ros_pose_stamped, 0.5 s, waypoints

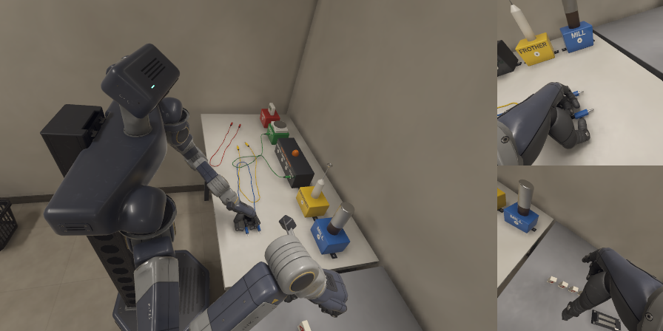R 460 -374 304, 0 0 -100, 100 0 0, 72, tips 15 -12 123, 16 105 124, 6 44 74, -10 40 66, -21 39 60. L 383 -9 3, 5 -41 -91, -99 -12 0, 12, tips 17 -28 107, 17 -67 108, 7 -43 74, -10 -40 66, -21 -39 60. Base. Camera 211 -555 872, 17 73 -66, 98 -11 14
right_pose: {position: {x: 0.4603, y: -0.3736, z: 0.3037}, orientation: {x: -0.707, y: -0.707, z: 0.000, w: 0.002}}
right_gripper: {position: 0.0719}
right_thumb: {thumb_x: 0.0151, thumb_y: -0.0123, thumb_z: 0.1230}
right_index: {index_x: 0.0155, index_y: 0.1055, index_z: 0.1238}
right_middle: {middle_x: 0.0059, middle_y: 0.0436, middle_z: 0.0742}
right_ring: {ring_x: -0.0101, ring_y: 0.0401, ring_z: 0.0661}
right_little: {little_x: -0.0211, little_y: 0.0387, little_z: 0.0600}
left_pose: {position: {x: 0.3827, y: -0.0092, z: 0.0026}, orientation: {x: 0.730, y: -0.649, z: 0.159, w: 0.142}}
left_gripper: {position: 0.0123}
left_thumb: {thumb_x: 0.0171, thumb_y: -0.0277, thumb_z: 0.1068}
left_index: {index_x: 0.0172, index_y: -0.0665, index_z: 0.1080}
left_middle: {middle_x: 0.0065, middle_y: -0.0434, middle_z: 0.0737}
left_ring: {ring_x: -0.0096, ring_y: -0.0405, ring_z: 0.0661}
left_little: {little_x: -0.0209, little_y: -0.0390, little_z: 0.0595}
base: {forward: 0.0000, left: 0.0000, turn_left: 0.000}

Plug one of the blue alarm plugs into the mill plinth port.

right_pose: {position: {x: 0.4603, y: -0.3734, z: 0.3037}, orientation: {x: -0.707, y: -0.707, z: 0.000, w: 0.002}}
right_gripper: {position: 0.0717}
right_thumb: {thumb_x: 0.0149, thumb_y: -0.0120, thumb_z: 0.1231}
right_index: {index_x: 0.0157, index_y: 0.1056, index_z: 0.1242}
right_middle: {middle_x: 0.0059, middle_y: 0.0436, middle_z: 0.0741}
right_ring: {ring_x: -0.0102, ring_y: 0.0401, ring_z: 0.0658}
right_little: {little_x: -0.0208, little_y: 0.0387, little_z: 0.0600}
left_pose: {position: {x: 0.3832, y: -0.0110, z: -0.0036}, orientation: {x: 0.730, y: -0.649, z: 0.160, w: 0.142}}
left_gripper: {position: 0.0049}
left_thumb: {thumb_x: 0.0173, thumb_y: -0.0328, thumb_z: 0.1067}
left_index: {index_x: 0.0182, index_y: -0.0615, index_z: 0.1080}
left_middle: {middle_x: 0.0065, middle_y: -0.0435, middle_z: 0.0738}
left_ring: {ring_x: -0.0096, ring_y: -0.0404, ring_z: 0.0654}
left_little: {little_x: -0.0215, little_y: -0.0391, little_z: 0.0590}
base: {forward: 0.0001, left: 0.0000, turn_left: 0.000}
